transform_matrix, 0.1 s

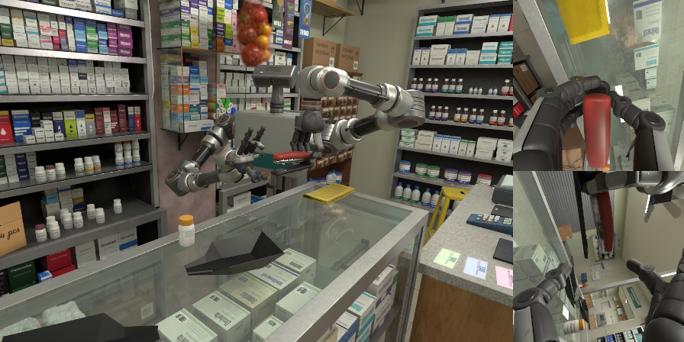R 533 200 1225, 41 90 16, -2 -16 99, 76, tips 0 -48 145, 23 103 129, 0 46 147, -23 103 129. L 458 320 1242, -1 1 -100, 49 87 0, 22, tips 0 19 144, 23 -7 142, 0 -21 146, -23 -19 146. Base. Camera 1377 672 1465, -83 -48 -27, -51 86 3
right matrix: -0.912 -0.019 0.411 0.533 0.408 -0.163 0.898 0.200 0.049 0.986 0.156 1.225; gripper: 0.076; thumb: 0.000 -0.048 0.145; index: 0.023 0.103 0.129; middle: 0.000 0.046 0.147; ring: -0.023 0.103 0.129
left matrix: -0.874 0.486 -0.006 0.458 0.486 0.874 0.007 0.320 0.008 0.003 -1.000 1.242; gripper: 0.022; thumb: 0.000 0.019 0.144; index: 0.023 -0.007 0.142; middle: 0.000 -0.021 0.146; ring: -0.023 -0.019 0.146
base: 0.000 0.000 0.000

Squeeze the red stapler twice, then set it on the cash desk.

right matrix: -0.911 -0.023 0.411 0.529 0.409 -0.162 0.898 0.201 0.046 0.987 0.157 1.226; middle: 0.000 0.046 0.146; ring: -0.023 0.102 0.129
left matrix: -0.874 0.486 0.002 0.454 0.486 0.874 0.003 0.322 0.000 0.004 -1.000 1.244; gripper: 0.007; thumb: 0.000 -0.001 0.135; index: 0.023 -0.006 0.142; middle: 0.000 -0.004 0.140; ring: -0.023 -0.003 0.139
base: -0.038 0.007 0.039
